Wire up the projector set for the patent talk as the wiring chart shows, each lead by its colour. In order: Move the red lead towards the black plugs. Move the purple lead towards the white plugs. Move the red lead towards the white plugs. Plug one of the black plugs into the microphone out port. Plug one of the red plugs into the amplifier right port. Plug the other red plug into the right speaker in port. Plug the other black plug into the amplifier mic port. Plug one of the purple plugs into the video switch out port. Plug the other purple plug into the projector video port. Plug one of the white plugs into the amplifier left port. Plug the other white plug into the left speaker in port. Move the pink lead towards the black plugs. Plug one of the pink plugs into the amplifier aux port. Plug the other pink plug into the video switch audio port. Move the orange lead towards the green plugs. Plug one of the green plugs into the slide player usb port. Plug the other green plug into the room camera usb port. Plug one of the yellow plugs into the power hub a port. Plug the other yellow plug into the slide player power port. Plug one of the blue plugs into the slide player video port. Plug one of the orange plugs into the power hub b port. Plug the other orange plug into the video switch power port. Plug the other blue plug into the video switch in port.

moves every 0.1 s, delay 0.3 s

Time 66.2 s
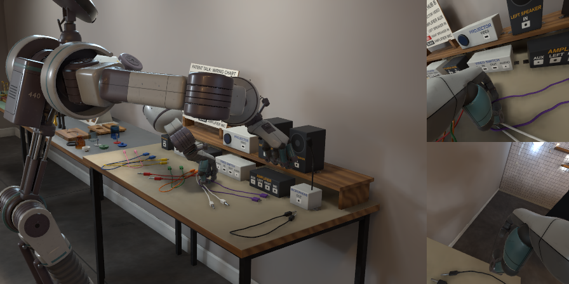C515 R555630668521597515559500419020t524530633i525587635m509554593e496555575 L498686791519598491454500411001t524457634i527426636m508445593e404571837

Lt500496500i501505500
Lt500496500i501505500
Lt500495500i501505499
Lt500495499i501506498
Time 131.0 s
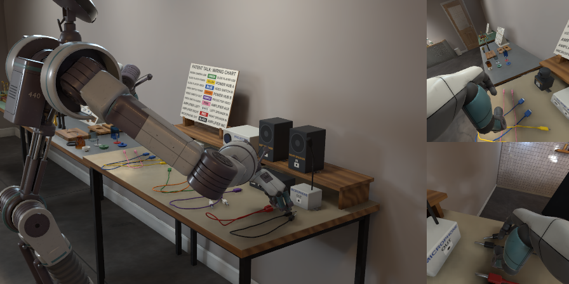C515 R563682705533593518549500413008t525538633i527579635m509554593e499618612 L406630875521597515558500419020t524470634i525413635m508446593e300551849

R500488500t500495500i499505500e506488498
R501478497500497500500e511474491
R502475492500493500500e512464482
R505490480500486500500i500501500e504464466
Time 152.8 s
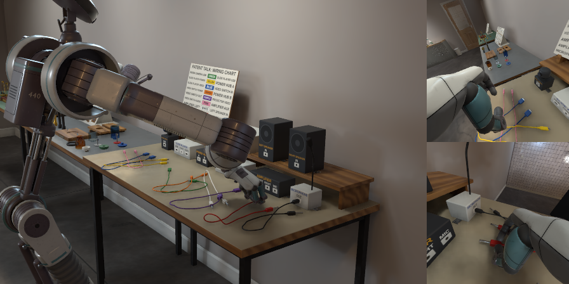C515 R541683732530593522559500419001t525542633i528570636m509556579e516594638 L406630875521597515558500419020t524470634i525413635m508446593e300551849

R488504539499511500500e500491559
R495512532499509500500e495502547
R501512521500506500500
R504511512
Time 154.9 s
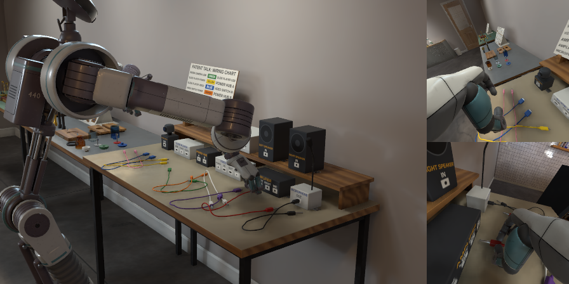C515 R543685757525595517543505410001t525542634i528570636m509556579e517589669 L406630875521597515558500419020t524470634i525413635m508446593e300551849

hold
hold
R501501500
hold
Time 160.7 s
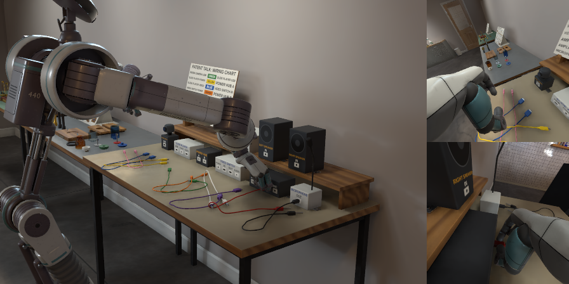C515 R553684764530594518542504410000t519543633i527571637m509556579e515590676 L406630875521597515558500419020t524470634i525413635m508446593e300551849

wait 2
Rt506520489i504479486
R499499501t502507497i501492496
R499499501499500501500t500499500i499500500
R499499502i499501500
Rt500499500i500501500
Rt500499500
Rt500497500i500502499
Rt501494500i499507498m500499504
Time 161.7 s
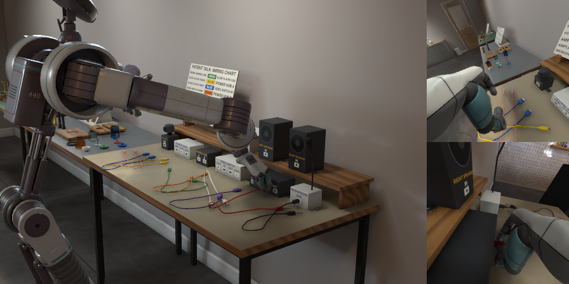C515 R553684764529594518542504410002t519542633i526573638m509556579e515590677 L406630875521597515558500419020t524470634i525413635m508446593e300551849

Rt503491501i499511497m500500507
Rt504492501i499510497m500500507
Rt503496500i500504499m500500508
Rt502499500m500500507
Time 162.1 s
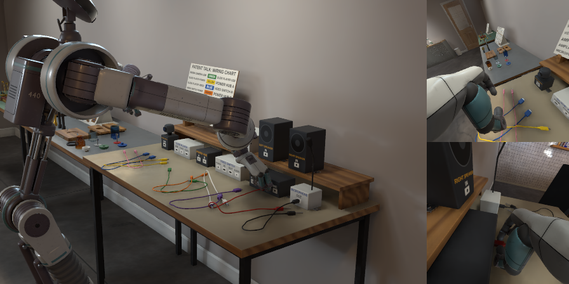C515 R552684764529594518542504410008t520538633i526578636m509555581e515590677 L406630875521597515558500419020t524470634i525413635m508446593e300551849

Rm500499506
Ri500499501
R500499500
R498495498
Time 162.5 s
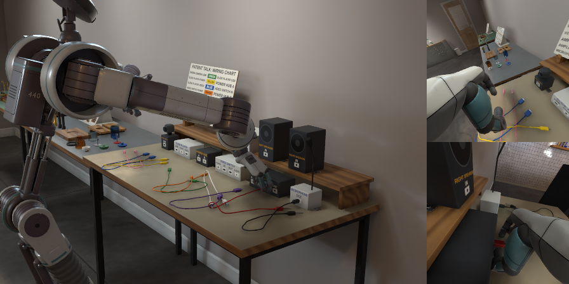C515 R552684764529594517542504410016t524533633i526584635m509555591e515590677 L406630875521597515558500419020t524470634i525413635m508446593e300551849

R496489496
R490480492
R483472487
R477468477500502500500
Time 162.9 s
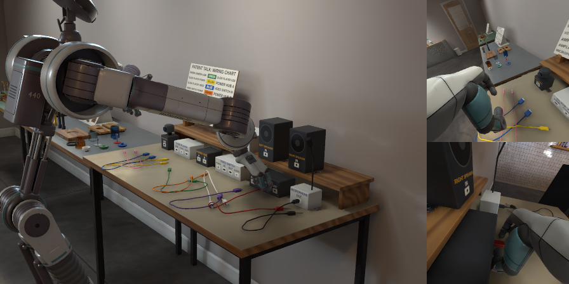C515 R552683764529594517542504410016t524533633i526584636m509554593e516589676 L406630875521597515558500419020t524470634i525413635m508446593e300551849

R477468467500505499500
R488474459499511499500e509477473
R502482455499516499500e508470479
R513494454498519499500e507471484
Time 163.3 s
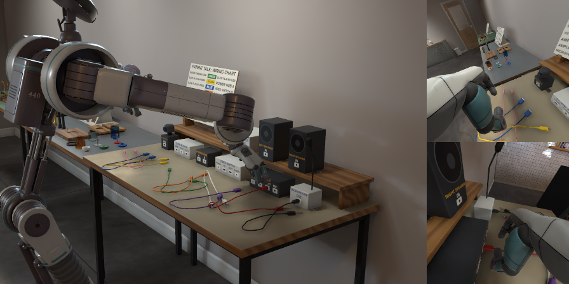C515 R545672757530594517541504409016t524533633i526583636m509554593e519583666 L406630875521597515558500419020t524470634i525413635m508446593e300551849

R517505453498520500500e505477487
R518516455498519500500e502491488
R519521459498518499500
R515528468498514499500
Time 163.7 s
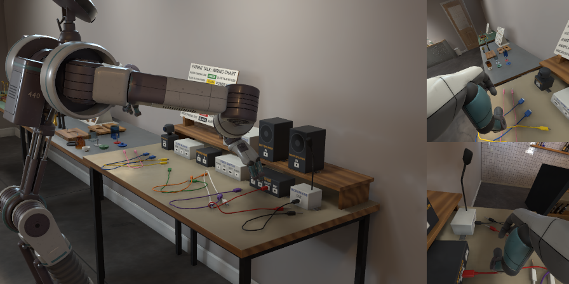C515 R546666739535593510521503402016t524533633i526583636m509554593e522573659 L406630875521597515558500419020t524470634i525413635m508446593e300551849

R512531477498510500500
R509524489
R506517496
R502508500500500499500
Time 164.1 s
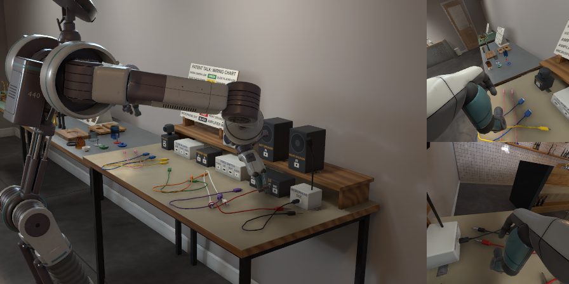C515 R552676724537593500499500400016t524533633i526583636m509554593e521577655 L406630875521597515558500419020t524470634i525413635m508446593e300551849

R500503500
hold
hold
hold
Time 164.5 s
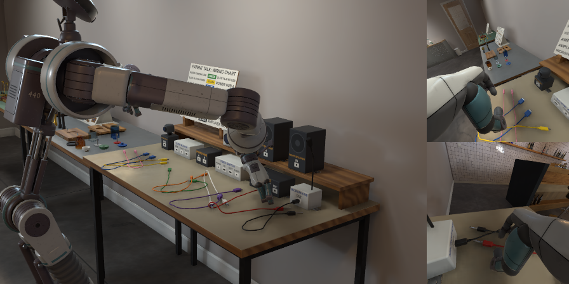C515 R554682722537593498496500400016t524533633i526583636m509554593e521579656 L406630875521597515558500419020t524470634i525413635m508446593e300551849

R503501499
R506503498
R511506495
R514510494
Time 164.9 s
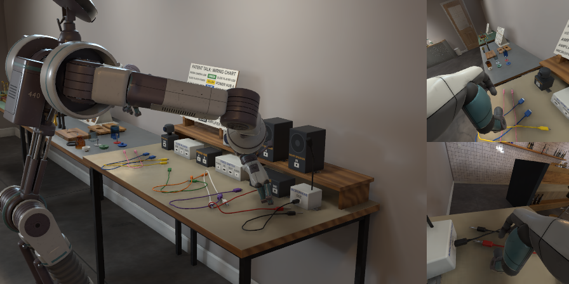C515 R555682722537593498497500400016t524533633i526583636m509554593e521579656 L406630875521597515558500419020t524470634i525413635m508446593e300551849

R513514495501499500500
R509517497
R505515499
R502510500
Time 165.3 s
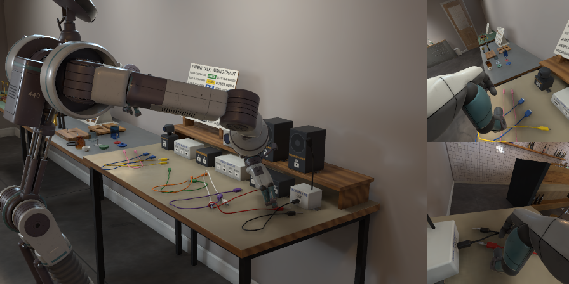C515 R559686720537593499497500400016t524533633i526583636m509554593e520581655 L406630875521597515558500419020t524470634i525413635m508446593e300551849

R500505500
hold
hold
R500502500t500501500
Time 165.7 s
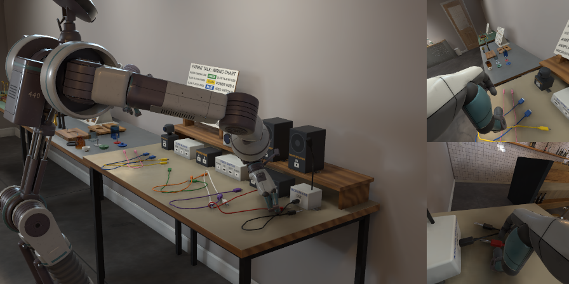C515 R561690720537593499497500400016t524533633i526583635m509554593e520583656 L406630875521597515558500419020t524470634i525413635m508446593e300551849

hold
R500501500t500503500i500496500
R500499500t500504500i500495500
R500498500
Rt500503500i501495500
Ri501495500
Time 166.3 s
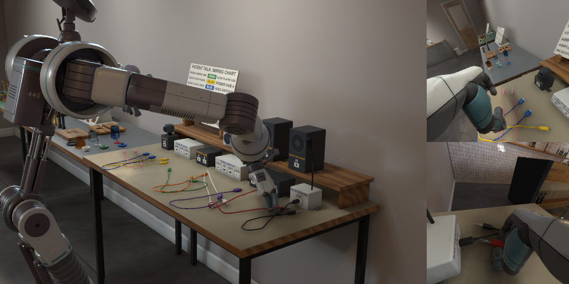C515 R561690720537593499497500400012t524535633i526581635m509554593e520583656 L406630875521597515558500419020t524470634i525413635m508446593e300551849

Rt500502500i501495500
Rt499502500i500495500
Rt499503500i500495500
Rt500503500i501495500
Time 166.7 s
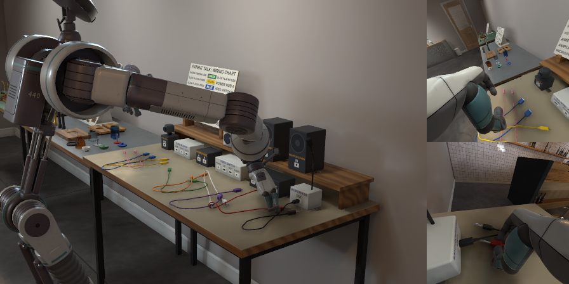C515 R561689720537593499497500400006t525538633i527575636m509554593e520583656 L406630875521597515558500419020t524470634i525413635m508446593e300551849

R500501500t500504500i501494500
R500498500t501505498i501494497
R500493500t502516492i503484490m500500497
R499483500t504526485i505476483m500499496
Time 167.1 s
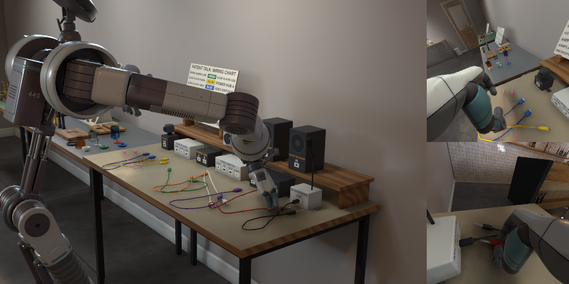C515 R561689720537593499497501400002t524540634i527571636m509554593e520583656 L406630875521597515558500419020t524470634i525413635m508446593e300551849

R498472500t504528484i506474481
R495461503500498500500m500500496
R492453508500494500500t504528484i506473481m500500496
R488453515500488500500m500500496e505471494
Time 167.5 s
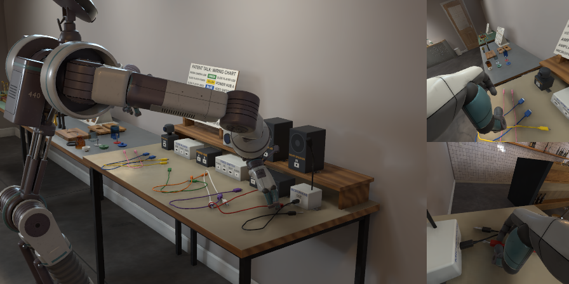C515 R560683720537593500498501400000t524542633i527570636m509553589e521580654 L406630875521597515558500419020t524470634i525413635m508446593e300551849

R486460521500483500500m500500496
R487468528499480500500
R491475534500478501500t506528483m500500496
R500482539500479501500
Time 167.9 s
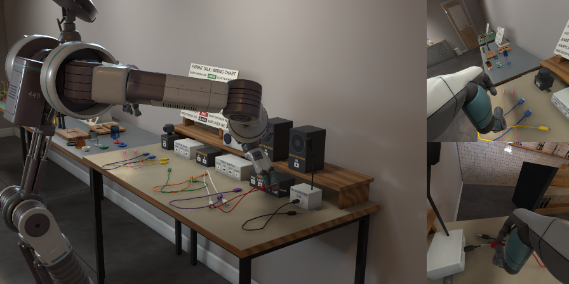C515 R556666725537593505512501401000t522542633i527570637m509554584e522569650 L406630875521597515558500419020t524470634i525413635m508446593e300551849

R510491541500481500500
R519497539500486500500m500501498
R525503533500492500500
R525505523501497500500
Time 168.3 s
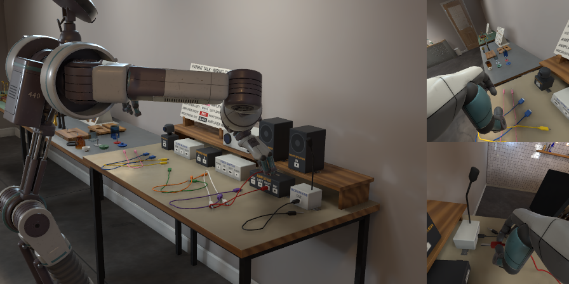C515 R555658740534593515540500408000t522542633i527570637m509554581e523563655 L406630875521597515558500419020t524470634i525413635m508446593e300551849

R518505514m500501499
R510503506
R505501502
hold
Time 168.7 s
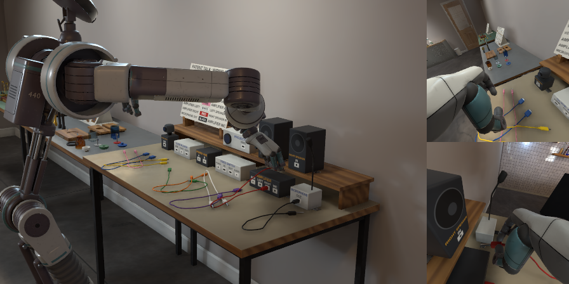C515 R564659751532593517546501411000t523542633i527570637m509555579e522564663 L406630875521597515558500419020t524470634i525413635m508446593e300551849

hold
hold
hold
R500500500
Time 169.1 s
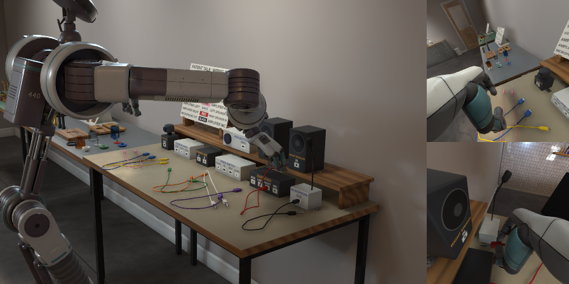C515 R565659751532593518547501411000t523542633i527570637m509555579e522565664 L406630875521597515558500419020t524470634i525413635m508446593e300551849

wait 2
R501500501501500497500
R502500501503500494500
R504501502506500489500
R507501502508500485500
R510501505509500482500e499504502
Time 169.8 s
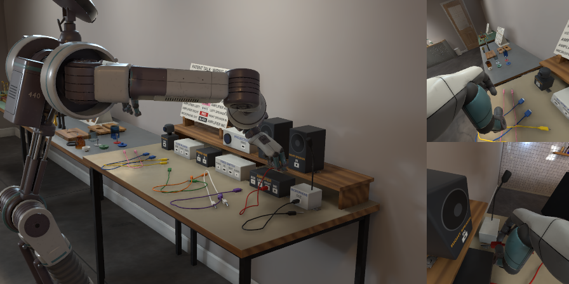C515 R566659751535592519546501411000t523542633i527570637m509555579e522565664 L406630875521597515558500419020t524470634i525413635m508446593e300551849

R514501508509500483500
R515500511506500489500
R514502510
R511500509
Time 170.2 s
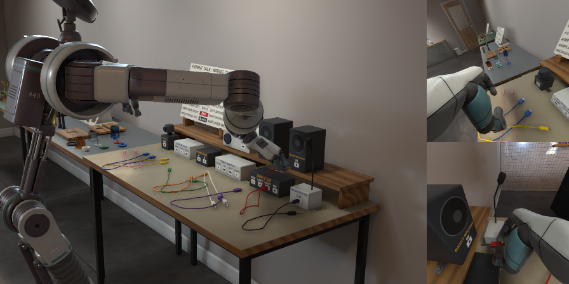C515 R570659753553580528546501411000t523542633i527570637m509555579e522566664 L406630875521597515558500419020t524470634i525413635m508446593e300551849

R507500505
R503500502
hold
R500499500500500499500
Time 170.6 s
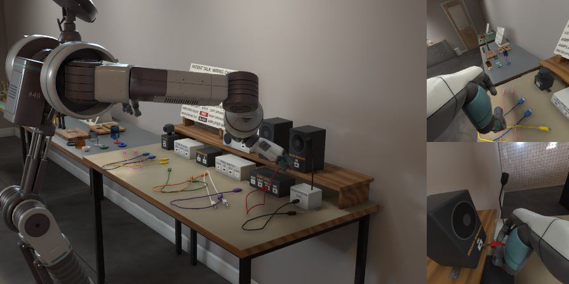C515 R575659757557576531546501411000t523542633i527570637m509555579e521568667 L406630875521597515558500419020t524470634i525413635m508446593e300551849

hold
hold
hold
hold
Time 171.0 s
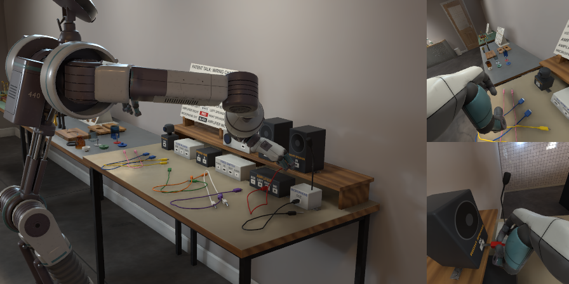C515 R576659757558575531546500411000t523542633i527570637m509555579e521568667 L406630875521597515558500419020t524470634i525413635m508446593e300551849

hold
R500500501
R502500503500501500500
R504500504
R505500504500501500500
R505500503
